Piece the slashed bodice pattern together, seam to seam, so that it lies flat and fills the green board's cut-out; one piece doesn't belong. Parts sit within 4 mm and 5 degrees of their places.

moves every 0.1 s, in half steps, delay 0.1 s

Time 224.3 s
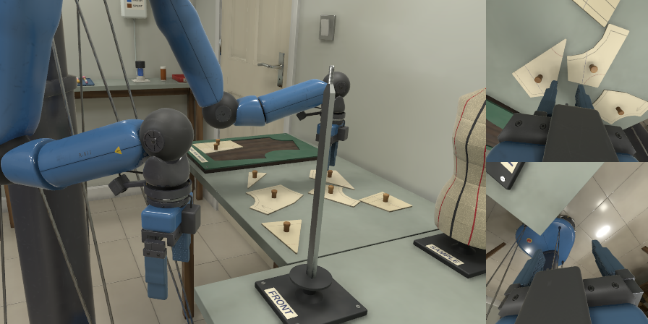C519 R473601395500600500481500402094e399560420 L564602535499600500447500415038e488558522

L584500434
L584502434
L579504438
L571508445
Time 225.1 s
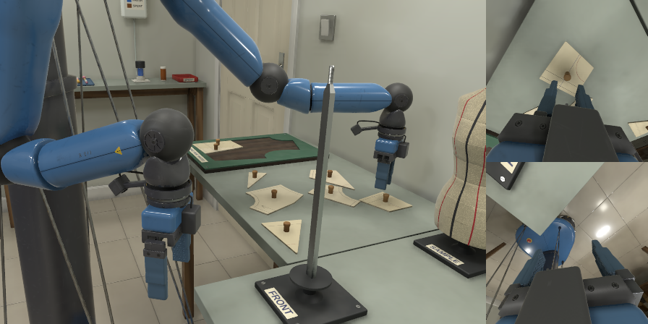C519 R473601395500600500481500402094e399560420 L596605510500600500447500415038e516538513

L505508498500500500500
hold
hold
hold
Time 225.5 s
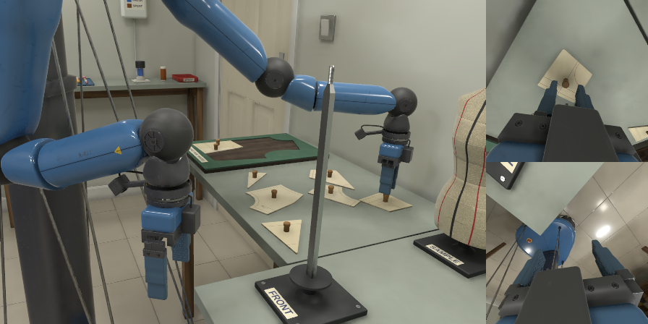C519 R473601395500600500481500402094e399560420 L597607509500600500447500416038e519536512

hold
hold
L499498502
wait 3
L500506500
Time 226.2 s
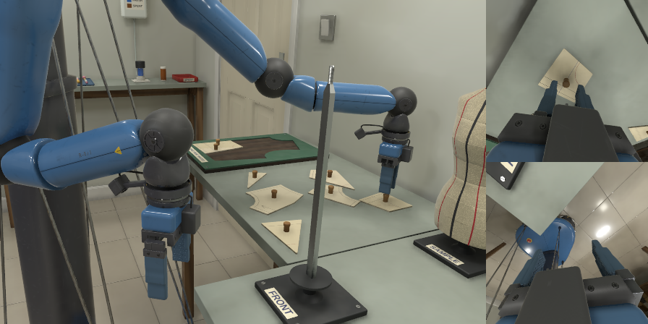C519 R473601395500600500481500402094e399561420 L597607510500600500447500416038e518536513

L501516503
L501522503
L499524502
L498520499
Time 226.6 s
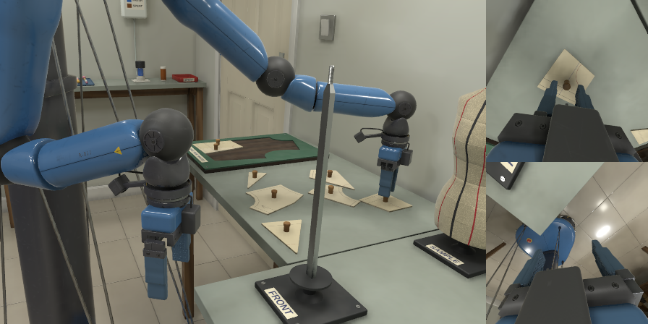C519 R473601395500600500481500402094e399561420 L597610510500600500447500416038e519535513

L500514500
L500506500
hold
L500500500500500500462
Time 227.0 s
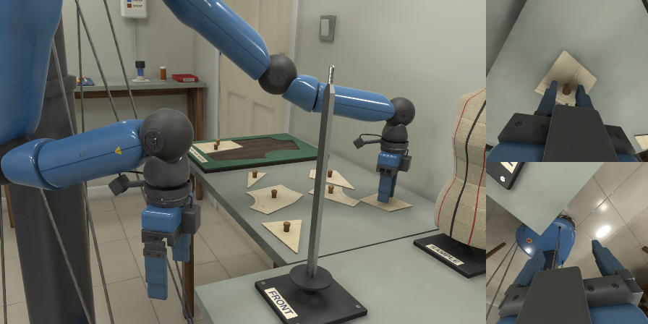C519 R473601395500600500481500402094e399561420 L597613510500600500447500416038e520534513

hold
hold
hold
hold
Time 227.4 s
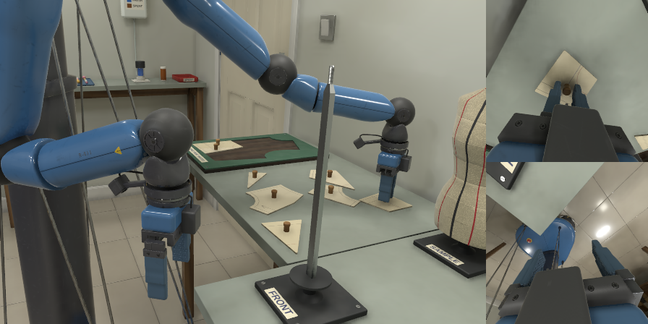C519 R473601395500600500481500402094e399561420 L597613510500600500447500416018e520534513

hold
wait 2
L500490500
L496478503
L491464513
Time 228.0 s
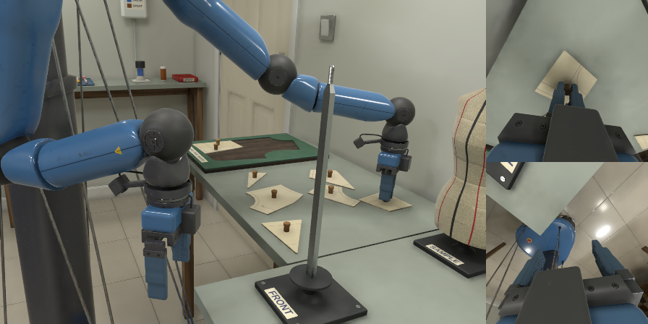C519 R473601395500600500481500402094e399561420 L597612510500600500447500416014e520534513

L481454526
L465454547500502500500
L448462567500504500500
L438478580500504500500
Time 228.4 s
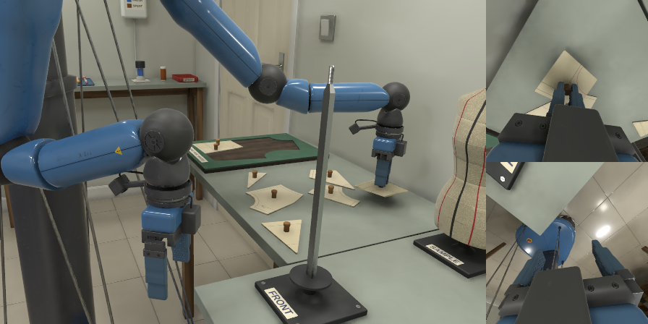C519 R473601395500600500481500402094e399561420 L593603516500600500446500416014e513541515

L434492587499504502500
L433498589501504503500
L434500587502504501500
L434500587500506500500
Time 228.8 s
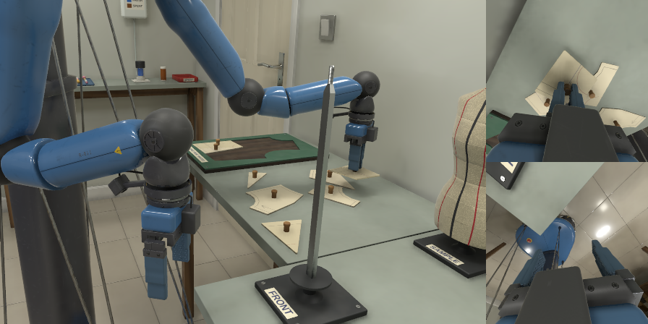C519 R473600395500600500481500402094e399561420 L579600534500600500443500418014e501551523

L434500587500506500500
L434500587
L436502588502504501500
L436500588
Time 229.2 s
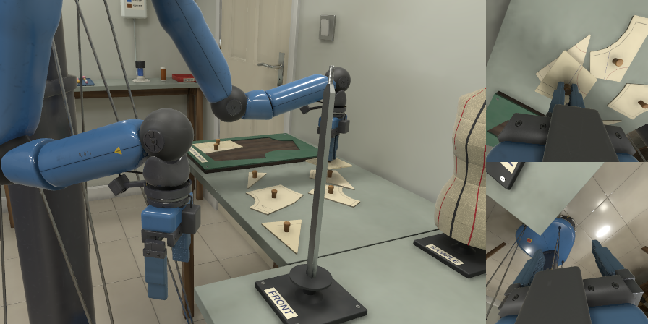C519 R473601395500600500481500402094e399561420 L564600553501600500440500420014e490556529

L434500587500504500500
L435500585500506500500
L434500587
L434500587501504503500
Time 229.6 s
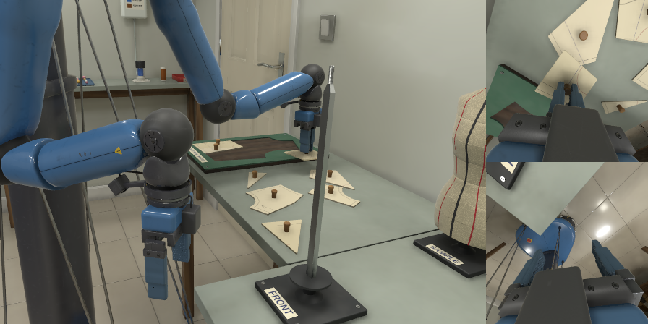C519 R473601395500600500481500402094e399561420 L550600573501600499437500422014e482559534

L434500587501504503500
L437498586502504501500
L437500586502504501500
L434500587500504500500
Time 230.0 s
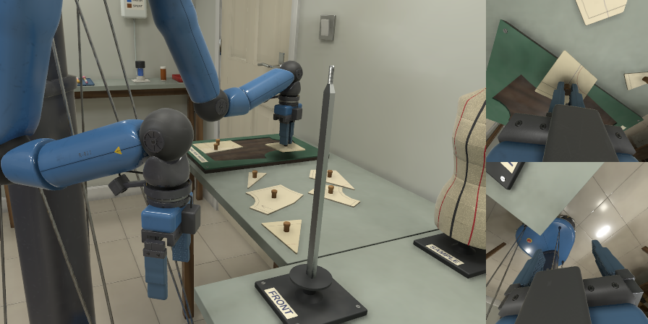C519 R473601395500600500481500402094e399561420 L535600592500600500435500424014e478559540

L434498587500504500500
L435498585502504501500
L437500586502504501500
L440506581501504498500
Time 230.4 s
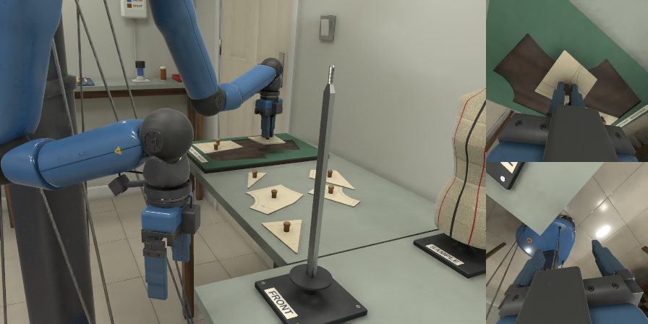C519 R473600395500600500481500402094e399560420 L521600611500600499433500426014e475557548

L446512571500504500500
L459518555502504501500
L473524538
L485522519
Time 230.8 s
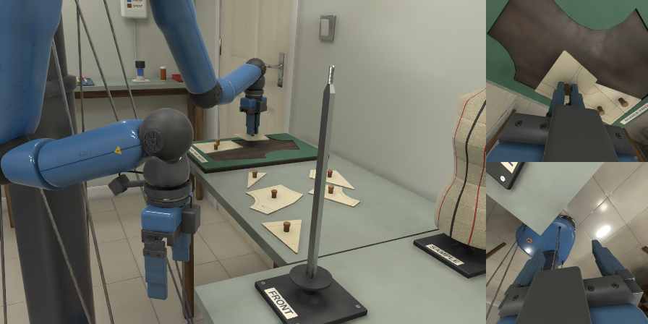C519 R473600395500600500481500402094e399560420 L509603627500600499430500428014e472553557

L493516508
L499508502
hold
hold
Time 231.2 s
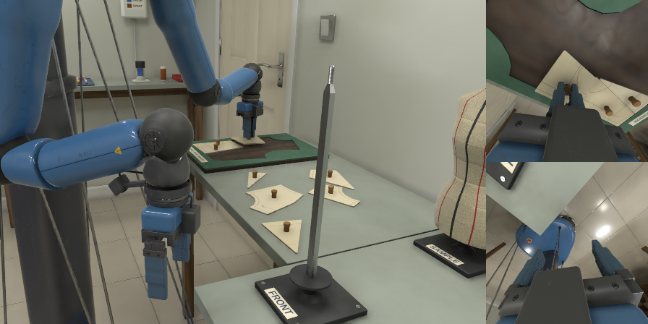C519 R473601395500600500481500402094e399561420 L507607630500600500430500428014e472553558

L500500500
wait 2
L501504498
L501508498
L500510500
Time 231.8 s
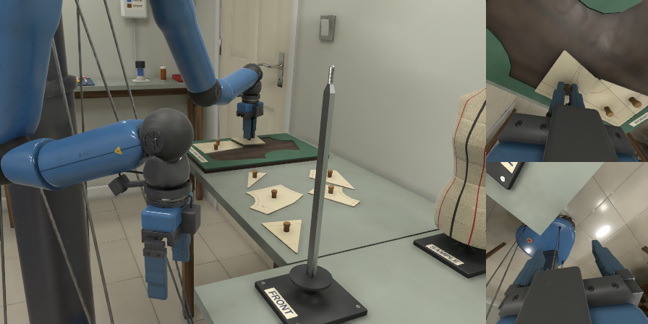C519 R473601395500600500481500402094e399561420 L507608630500600500430500428014e472553558

L500510500
L500508500
L500506500
L500504500
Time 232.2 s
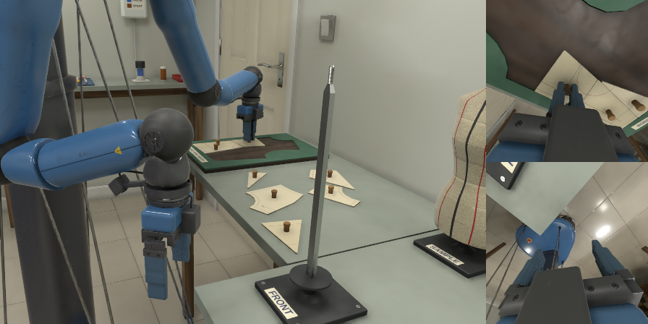C519 R473600395500600500481500402094e399561420 L507610630500600500430500428014e472553558

hold
hold
L500502500500500500524
hold
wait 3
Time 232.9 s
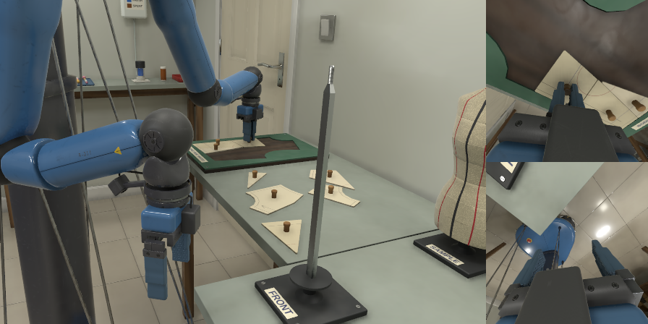C519 R473601395500600500481500402094e399560420 L507610630500600500430500428015e472553558

hold
hold
hold
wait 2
L501490498
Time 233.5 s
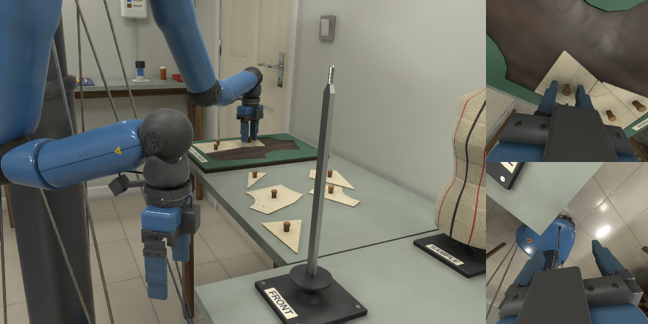C519 R473601395500600500481500402094e399561420 L507610630500600500430500428038e472553558

L502480496
L507468483500494500500
L515460467500486500500
L529468443500478500500
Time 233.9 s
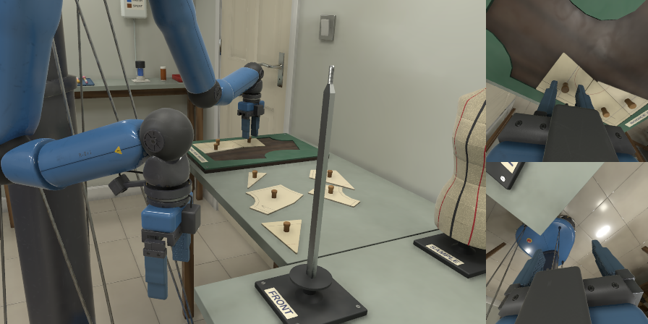C519 R473600395500600500481500402094e399561420 L509605627500600500433500426038e472553557

L539484424500470500500
L543496412500464500500
L545498409498462499500
L545500409498464499500
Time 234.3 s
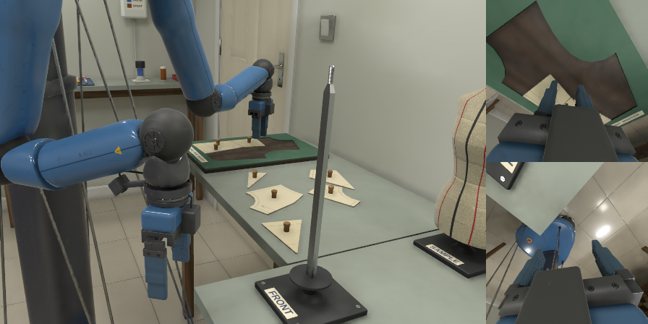C519 R473601395500600500481500402094e399561420 L517602610500600501452501412038e472558547

L547500409500464500500
L548500408499462502500
L547500409498462499500
L547500409498464499500
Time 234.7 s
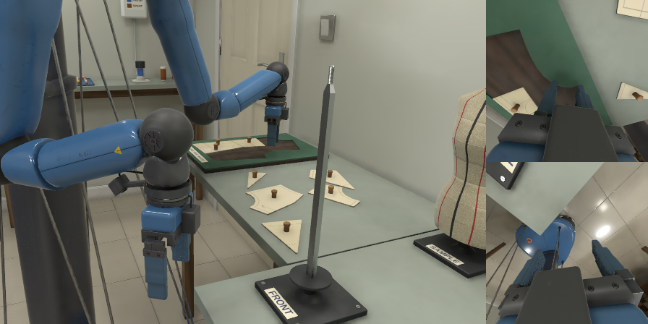C519 R473600395500600500481500402094e399561420 L528602590500600501479501402038e472561537

L545500409498464499500
L545500409498462499500
L545500409498462499500
L548500408500462500500
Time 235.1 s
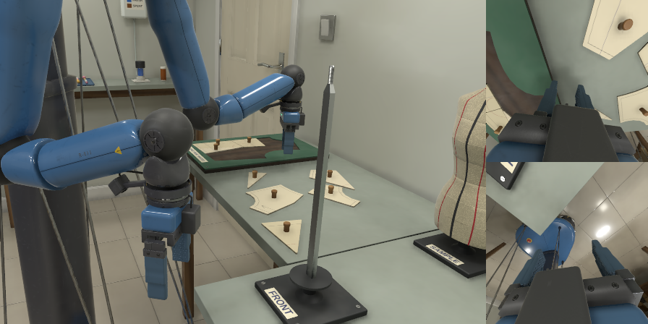C519 R473601395500600500481500402094e399561420 L538602570500600500507500400038e472563529

L547500409500462500500
L547500409498464499500
L547500409498464499500
L547500409498462499500
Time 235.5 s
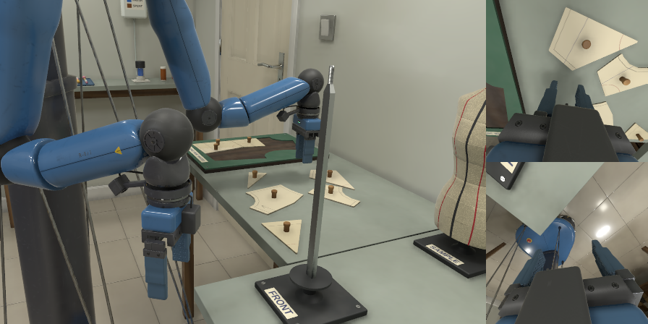C519 R473601395500600500481500402094e399561420 L548602549500600501534501406038e475563524

L544502410498462499500
L543506416498466499500
L538508425498470499500
L531512439500474500500
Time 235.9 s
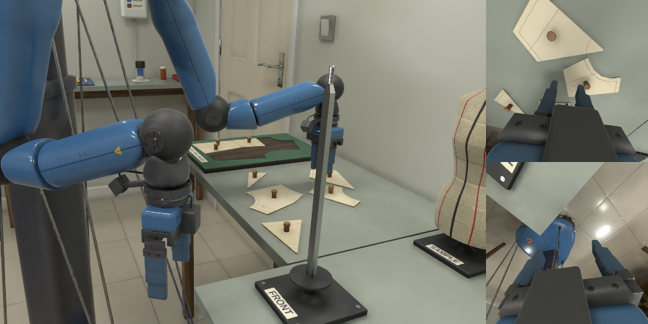C519 R473601395500600500481500402094e399561420 L558603530500600500558500419038e480561520

L523514453500480500500
L515516472498488499500
L507514488
hold
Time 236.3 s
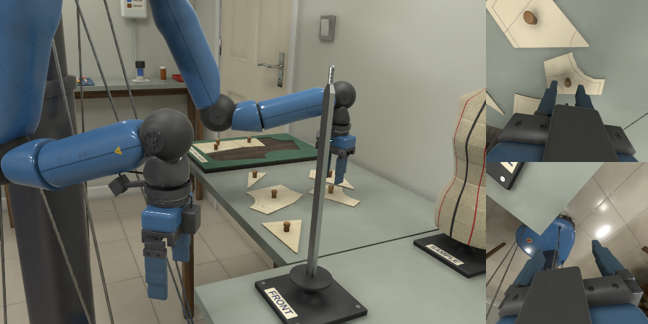C519 R473601395500600500481500402094e399560420 L563606521500600500568500427038e484560517

hold
L500500500
hold
hold
L500506500
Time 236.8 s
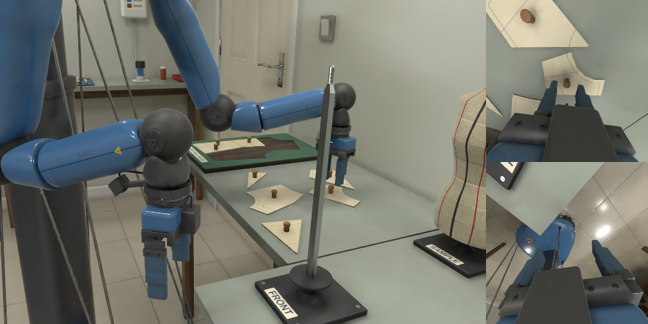C519 R473601395500600500481500402094e399561420 L563607521500600500568500427038e484560517

L500514500
L500522500
L500524500
L500520500
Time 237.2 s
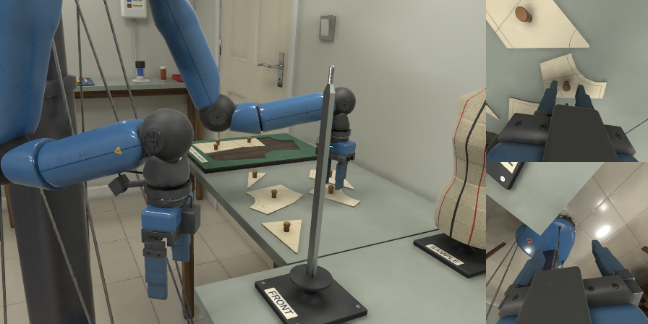C519 R473601395500600500481500402094e399561420 L563610521500600500568500427038e484560517

L500514500
hold
hold
L500498500500500500462
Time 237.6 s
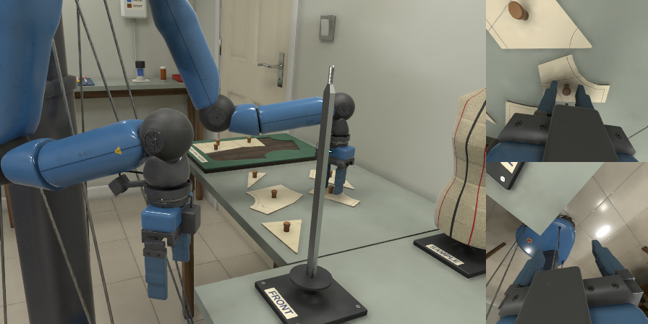C519 R473601395500600500481500402094e399561420 L563613521500600500568500427038e483560517

hold
hold
hold
hold
hold
